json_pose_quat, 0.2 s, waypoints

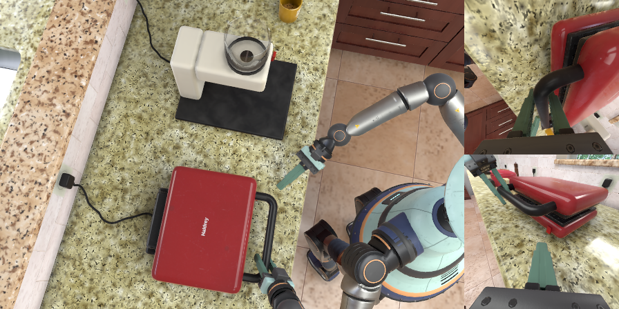R 354 278 1044, -11 90 -42, 99 12 0, 0. L 201 447 1072, 60 -10 -79, 61 69 38, 24. Camera 218 523 2294, 23 -13 -96, -53 -85 -1
{"right": {"position": [0.354, 0.278, 1.044], "rotation": [0.404, -0.560, -0.629, -0.357], "gripper": 0.000}, "left": {"position": [0.201, 0.447, 1.072], "rotation": [0.314, 0.383, 0.865, 0.079], "gripper": 0.024}}

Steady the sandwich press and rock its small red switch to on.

{"right": {"position": [0.354, 0.281, 1.043]}, "left": {"position": [0.206, 0.447, 1.064], "rotation": [0.316, 0.387, 0.861, 0.095], "gripper": 0.023}}
